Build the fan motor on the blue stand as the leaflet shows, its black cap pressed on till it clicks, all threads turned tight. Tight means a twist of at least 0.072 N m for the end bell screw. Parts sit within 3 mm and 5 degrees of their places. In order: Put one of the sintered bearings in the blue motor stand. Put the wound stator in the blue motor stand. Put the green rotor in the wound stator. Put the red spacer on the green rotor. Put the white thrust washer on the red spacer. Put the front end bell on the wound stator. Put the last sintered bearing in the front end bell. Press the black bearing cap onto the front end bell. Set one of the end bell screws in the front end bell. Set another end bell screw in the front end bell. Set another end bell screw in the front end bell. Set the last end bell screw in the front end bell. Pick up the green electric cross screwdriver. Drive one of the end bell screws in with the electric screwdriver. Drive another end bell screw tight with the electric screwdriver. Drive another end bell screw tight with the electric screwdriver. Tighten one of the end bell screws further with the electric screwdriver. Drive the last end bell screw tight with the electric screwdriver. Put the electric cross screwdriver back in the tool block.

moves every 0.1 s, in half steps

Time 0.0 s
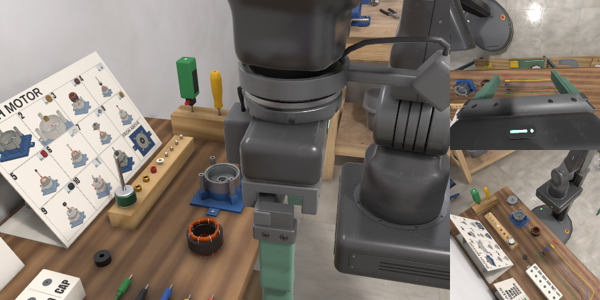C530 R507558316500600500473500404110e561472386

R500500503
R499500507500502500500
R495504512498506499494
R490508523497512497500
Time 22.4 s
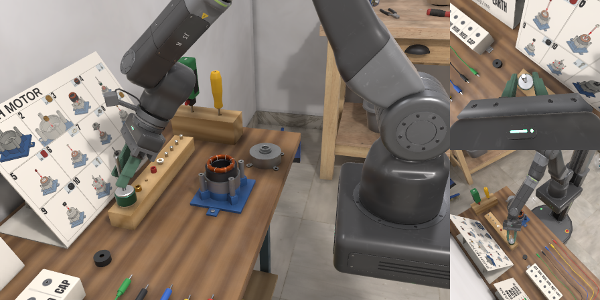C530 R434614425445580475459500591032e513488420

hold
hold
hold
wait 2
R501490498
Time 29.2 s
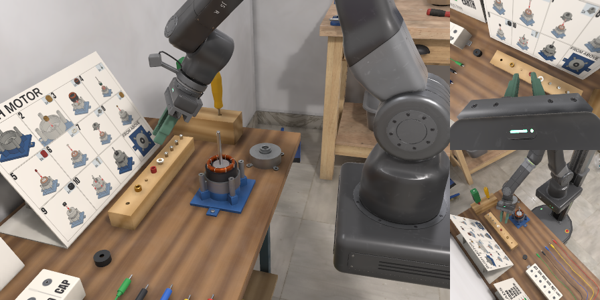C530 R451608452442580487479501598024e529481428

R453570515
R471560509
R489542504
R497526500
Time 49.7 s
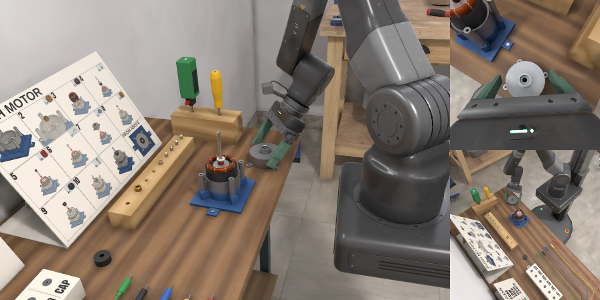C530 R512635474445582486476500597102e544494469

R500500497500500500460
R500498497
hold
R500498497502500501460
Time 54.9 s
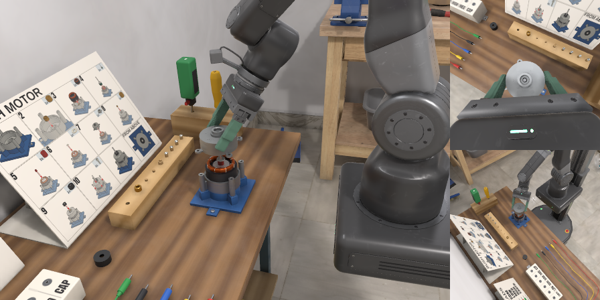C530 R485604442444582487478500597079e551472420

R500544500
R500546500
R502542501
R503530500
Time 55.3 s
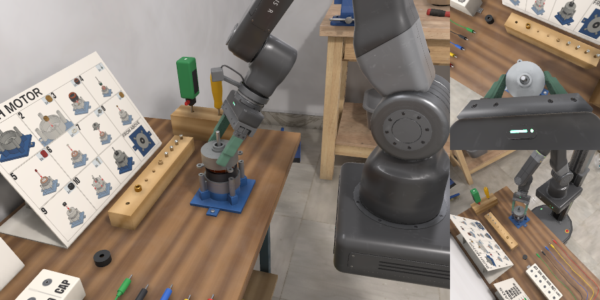C530 R485613442444582487478500597079e541476427

R501518498
R501510498
R501510498
hold
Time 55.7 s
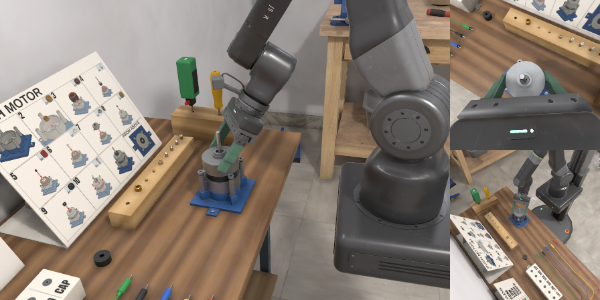C530 R485617442444582487478500597079e537478431

hold
hold
R501500498500500500511
hold
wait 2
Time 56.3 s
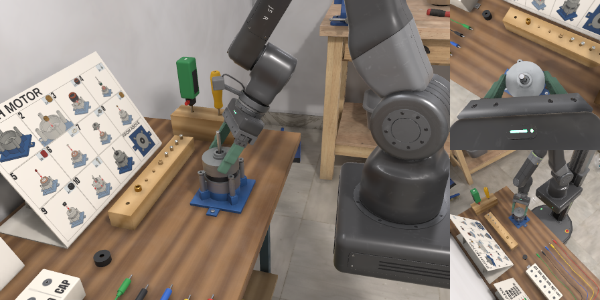C530 R485617442444582487478500597087e537478431

hold
hold
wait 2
R500490500
R500478500
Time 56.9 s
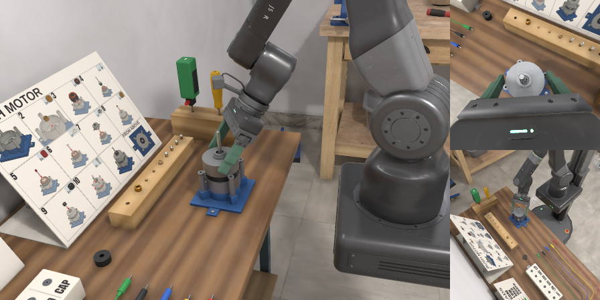C530 R485616442444582487478501597090e538478430

R501460498
R501444498
R501428498
R498422499501500498490
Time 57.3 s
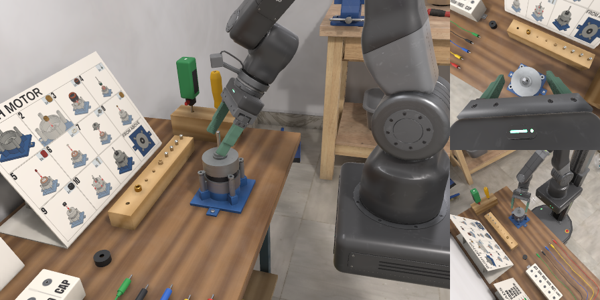C530 R485603442444582487478500597090e549473421

R479430497502498501500
R454448495502496501470
R428480491499492502500
R410508488499490502460
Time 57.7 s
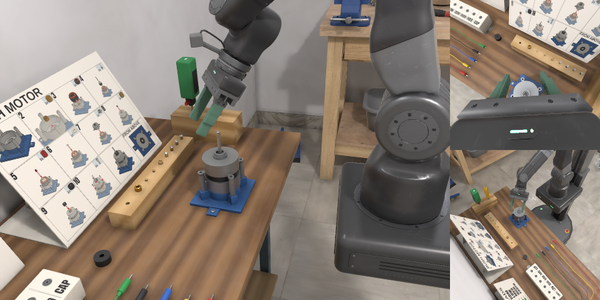C530 R474595440444581484473500596053e554471415

R400524488499490502476
R400528488500490503480
R405536487500490503500
R413546488499490504500
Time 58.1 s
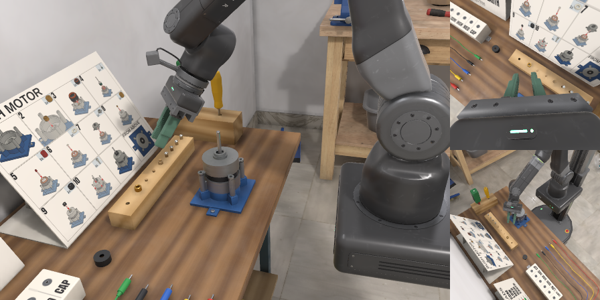C530 R453602438445581480466500594026e535477420

R421558490499492504500
R433566492500492503500
R453564494499494502500
R470556495499496502500
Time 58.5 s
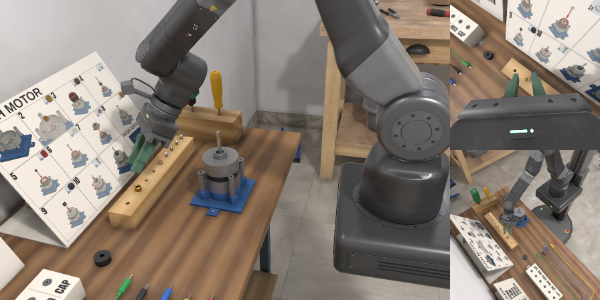C530 R440615436445580477461501592026e516487425

R486540498
R496526499
hold
R503502500
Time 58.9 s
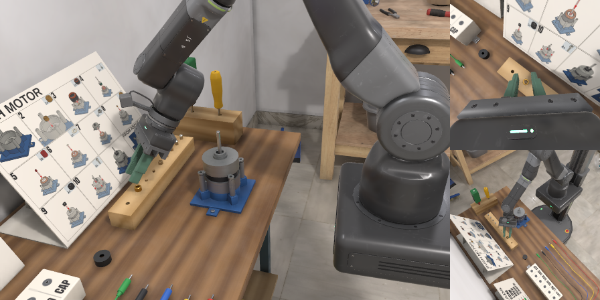C530 R438620436445580476461500592026e511491427

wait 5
R503498500
hold
hold
R503504500
R503512500
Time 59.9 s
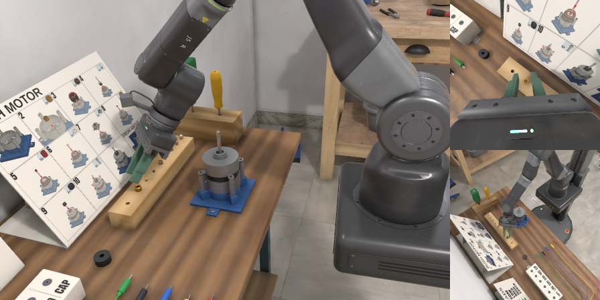C530 R438621436445580476461500592026e511491428

R501522498
R500526500
R502522501
R503514500
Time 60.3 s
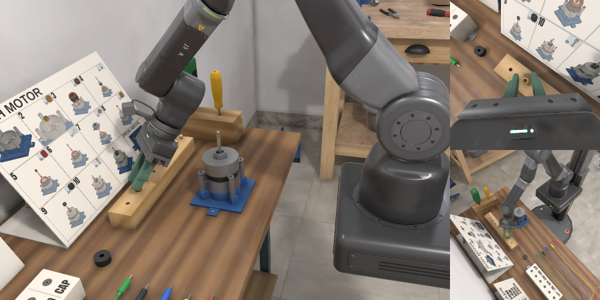C530 R438626436445580476461500592026e507494430

hold
R501502498
hold
R501500498500498500474
R501498498
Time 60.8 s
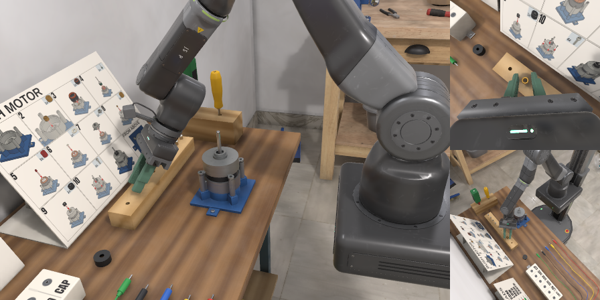C530 R438627436445580476461500592026e507495430

hold
hold
hold
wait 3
R503490500
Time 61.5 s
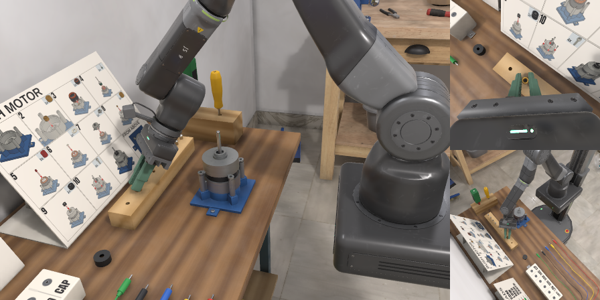C530 R438627436445580476460500592014e507495430

R503478500
R503464500
R506452500
R520438501500502500500
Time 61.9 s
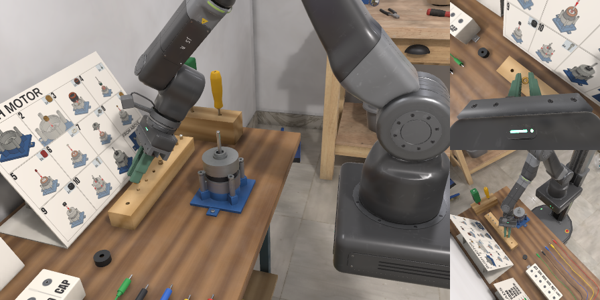C530 R439620436445580476460500592014e511491428

R537430503500506500500
R554426507500508500500
R567428508500508500500
R579434510500510500500
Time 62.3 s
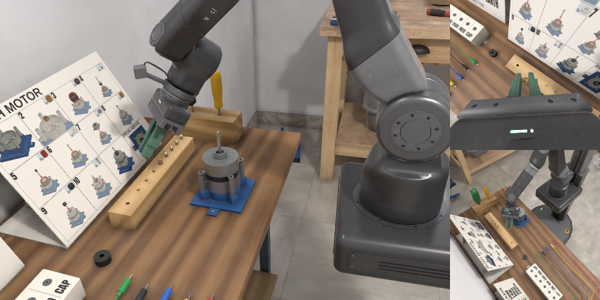C530 R449605438443580479465500594014e528480423

R587444509500510500500
R593454509500510500500
R596462508500510500500
R594466510501508498500
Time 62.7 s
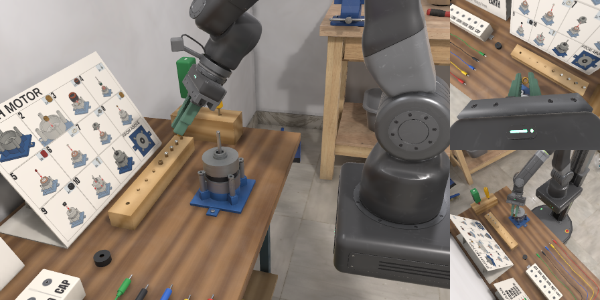C530 R469594440442579483472500596014e549472417

R590470512501508498500
R573486507500508500500
R551506505
R526518504500502497500
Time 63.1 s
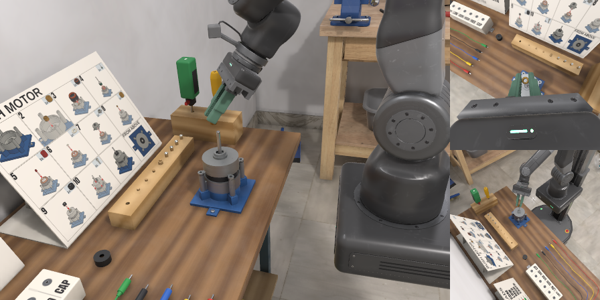C530 R484591441441579486477500597014e563470412

R509520502
R500514500
hold
R501500498
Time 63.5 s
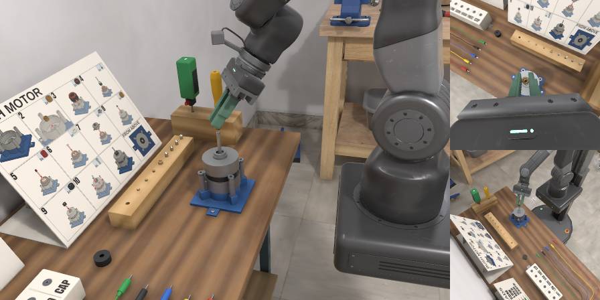C530 R485594442442580486478500597014e561470414

hold
hold
R500504500
R500510500
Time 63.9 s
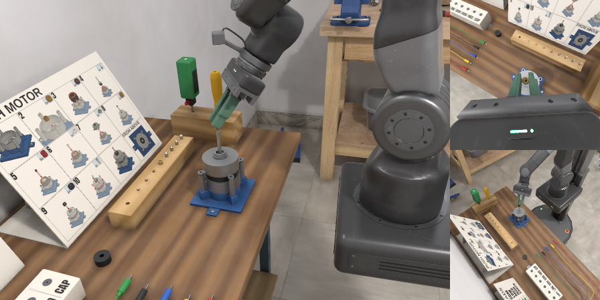C530 R486594442442580486478500597014e561470414

R500512500
R500514500
R500520500
R500530500
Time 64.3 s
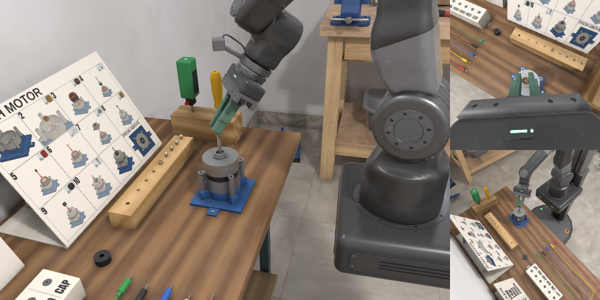C530 R485598442442580486478500597014e557471416

R500542500
R500548500
R500540500
R501526498
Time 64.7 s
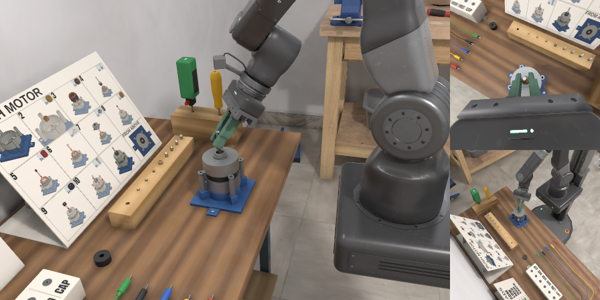C530 R485607442442580486478500597014e547474423

R503516500
R503512500
hold
R501502498
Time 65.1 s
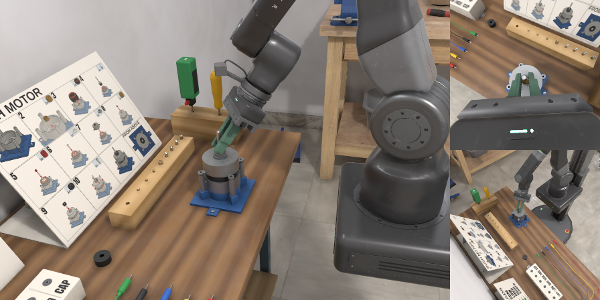C530 R485610442442580486478500597014e545475426

hold
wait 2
R500500500500500500510
hold
hold
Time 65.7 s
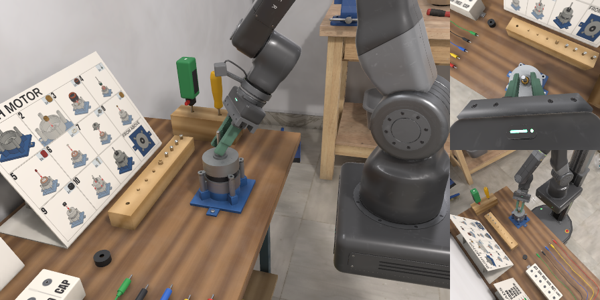C530 R485610442442580486478500597024e544475426

hold
R501498498
hold
hold
hold
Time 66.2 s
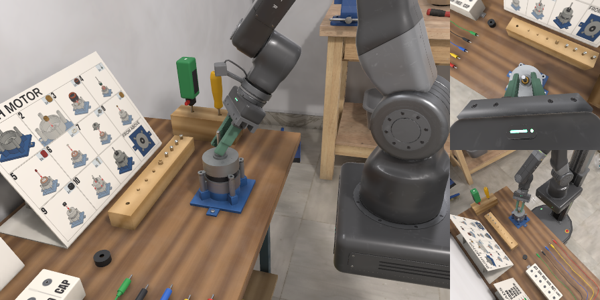C530 R485610442442580486478500597024e545475426

R501490498
R501476498
R501456498
R497440497
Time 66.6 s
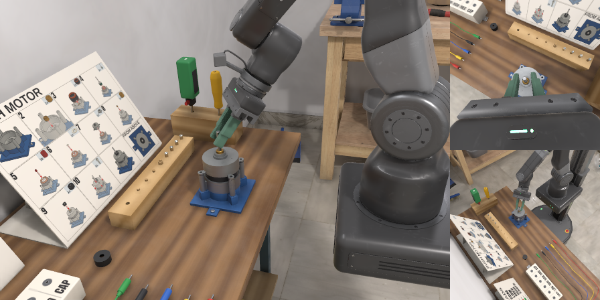C530 R485603442442580486478500597024e550473421

R485438487502494501500
R468450473500488500507
R445486453501480498500
R427520437503474497512
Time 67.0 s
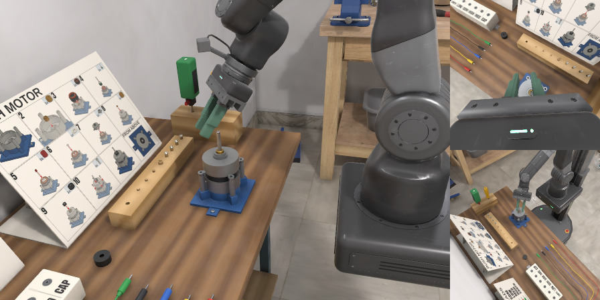C530 R477596434444581481467500594024e555471415

R420540434500470497500
R420542434500470497500
R423542433501470498500
R423542433501470498512
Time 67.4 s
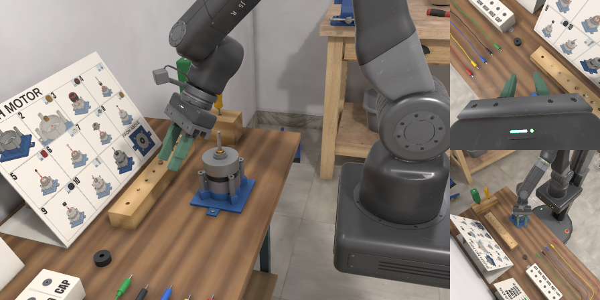C530 R460605420452582470447500585046e536476417

R424544435501470498500
R424544435501470498497
R424544435501472498500
R426544436501472498500
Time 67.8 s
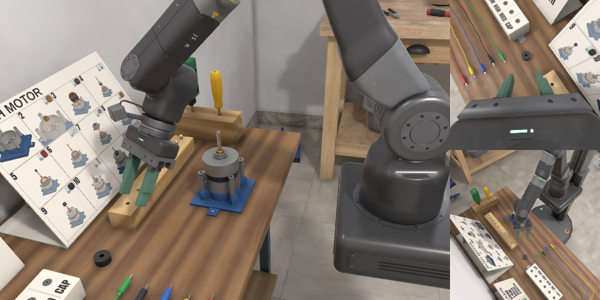C530 R443615406461584462430500572045e517485414

R429544439500472500500
R433546443502474501500
R445548453503478500500
R459546465500484500500
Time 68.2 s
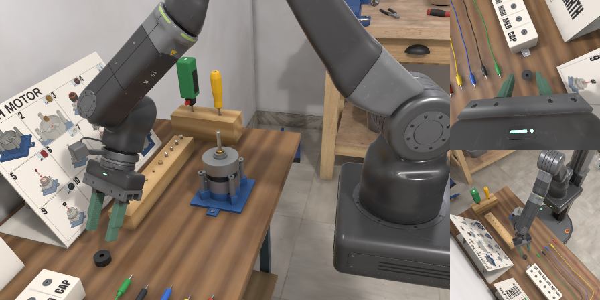C530 R430625395469585456418500558045e501496409

R477536480500490500500
R491524492500496500503
R500510497
hold
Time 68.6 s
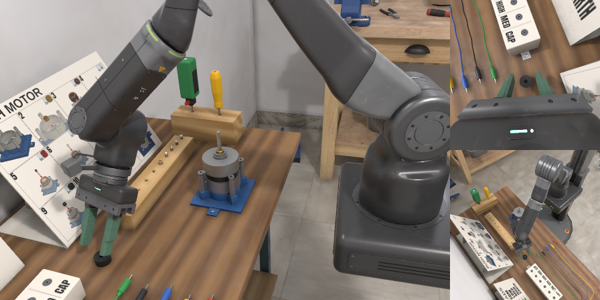C530 R427630393471585455417500555045e495502408

R502498501
hold
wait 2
R502506501
R503514500
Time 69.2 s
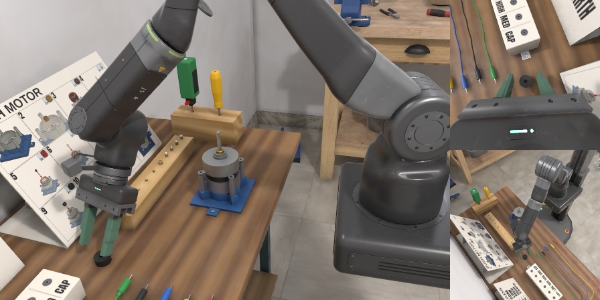C530 R427631393471584455417500555048e495502408

R503524500
R503530500
R503528503
R502518501
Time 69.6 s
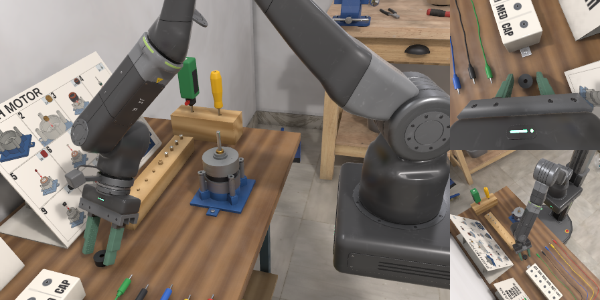C530 R427636393471584455417500555048e491506408

hold
hold
R502498501500500500460
R502500501500500500460
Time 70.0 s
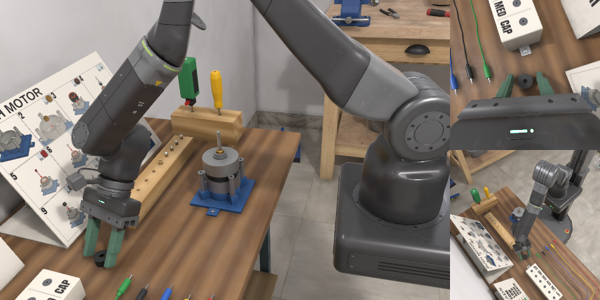C530 R427638393471584455417500555048e491506408

R503500500500500500460
R503498500
R503498500502500501469
R502498501
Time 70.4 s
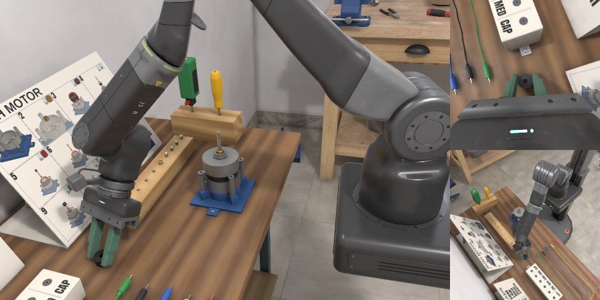C530 R427638393470585456417500555031e491506408

hold
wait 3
R503488500
R504476501
R509458505499502502500
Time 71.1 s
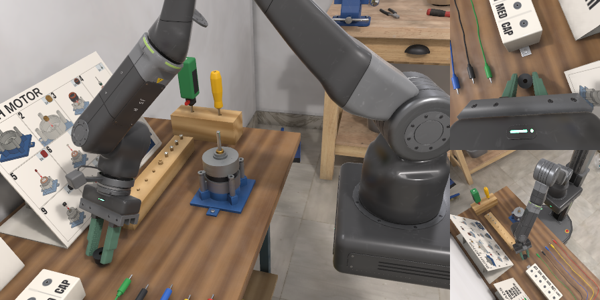C530 R428635393470585456417500555031e492505408

R514444512499506502500
R527428523498514499500
R541420535500520500500
R552416544500524500500
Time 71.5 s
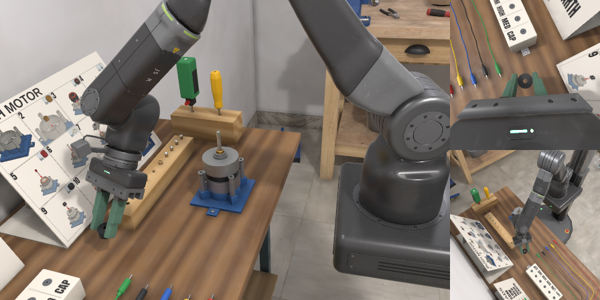C530 R433621398466584458422500563031e504494409

R556418545500526500500
R560424549501526498500
R563430552501528498500
R568444559500528500500
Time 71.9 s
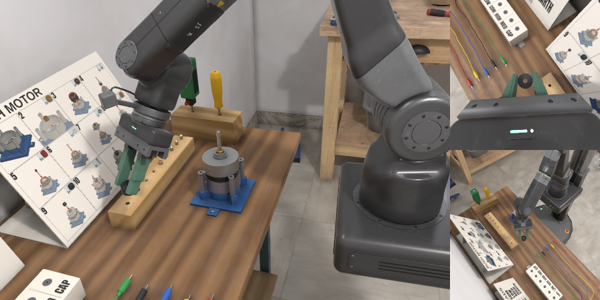C530 R445605408458584466436500577031e524481411

R576458565500526500500
R580466566500526500500
R582470568501528498500
R582472568501528498500
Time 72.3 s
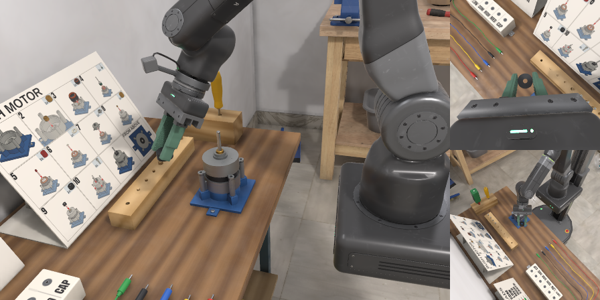C530 R462597422452584475453500588031e543474413

R582472568500526500500
R580474566500526500500
R577480564501524498500
R563494552501520498500
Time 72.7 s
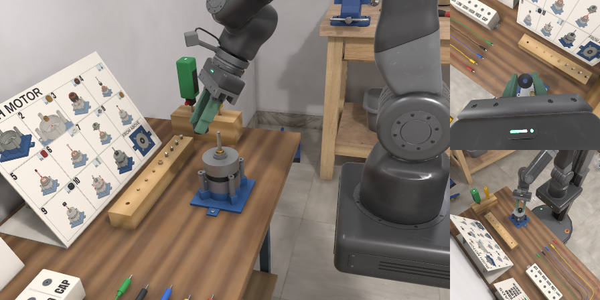C530 R479591436448584484471500596031e560470412

R547508538501516498500
R524518521
R508520509
R502514501
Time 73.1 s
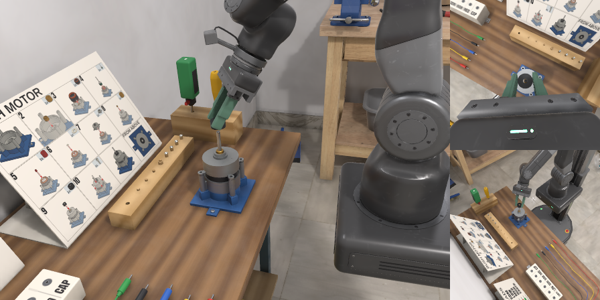C530 R485594442448584488477500597031e561470413

R500506500
hold
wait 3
R498500499
hold
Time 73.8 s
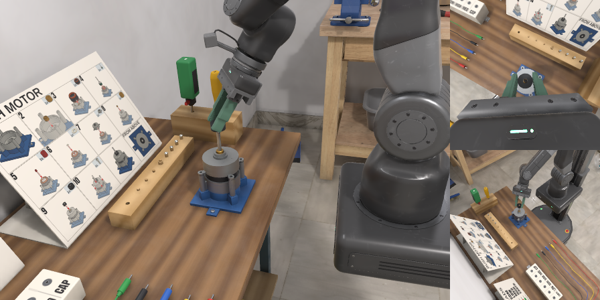C530 R485595442448584488477500597031e560470413

hold
hold
R500506500
R500514500
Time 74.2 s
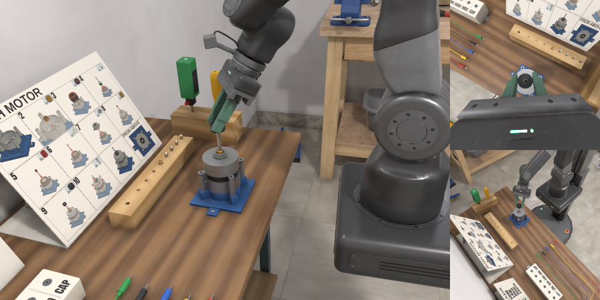C530 R485596442448584488477500597031e559471414

R500518500
R501518498
R501518498
R500516500
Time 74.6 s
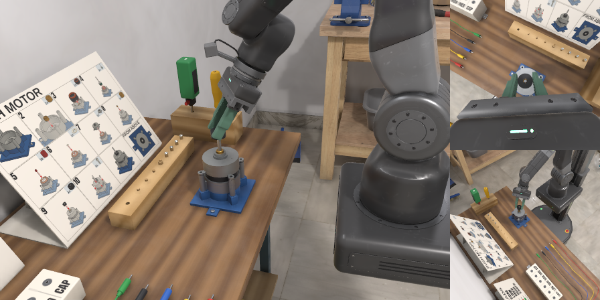C530 R485600442448584488477500597031e555471416

R500522500
R501532498
R500536500
R500532500
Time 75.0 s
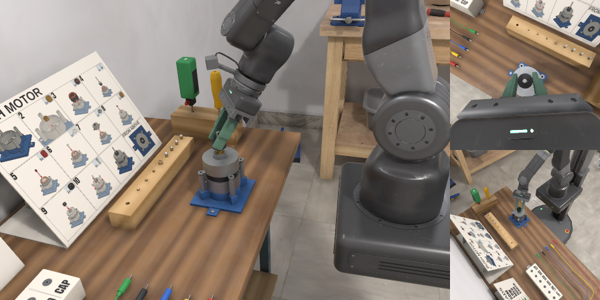C530 R485607442448584488477500597031e549473420

R500524500
R501518498
R501516498
R500514500
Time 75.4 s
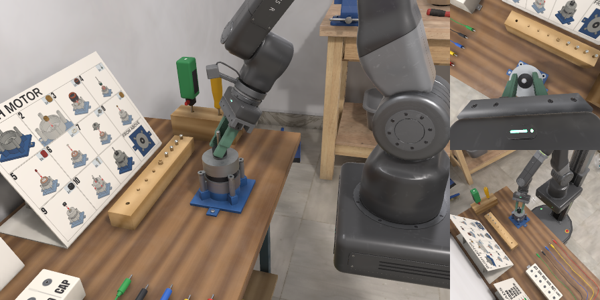C530 R485611442448584488477500597031e544475423

R498512499
R497514497
hold
hold
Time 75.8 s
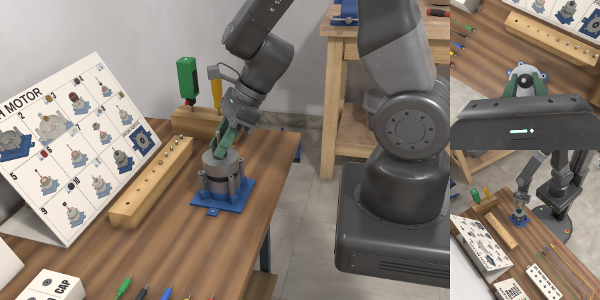C530 R485611442447584488477500597031e543475424

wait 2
R498510499
R498504499
R500498500
R501494498
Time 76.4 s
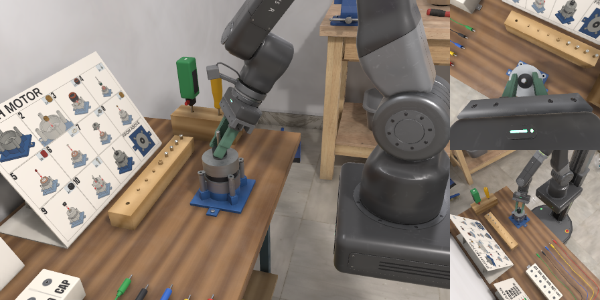C530 R485611442448584488477500597031e543475423

hold
R501496498
hold
hold
R500502500
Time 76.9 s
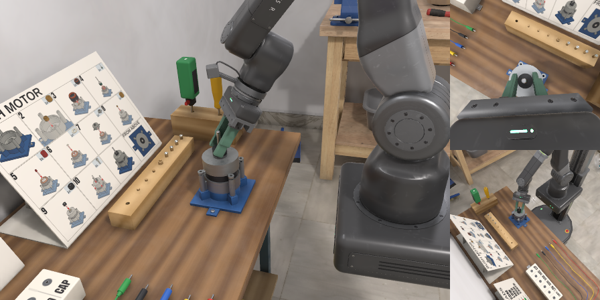C530 R485610442448584488477500597031e544475423

R500504500
hold
R503500500500502500511
hold
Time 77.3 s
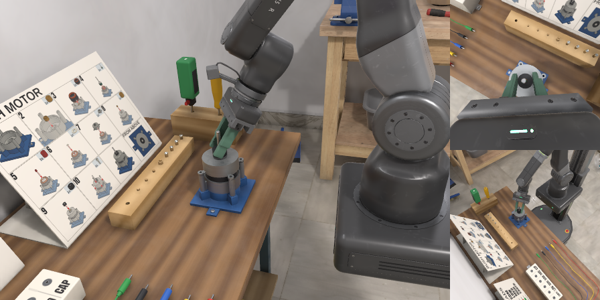C530 R485611442448584488478500598031e543475423

R501500498500500500500
hold
hold
hold
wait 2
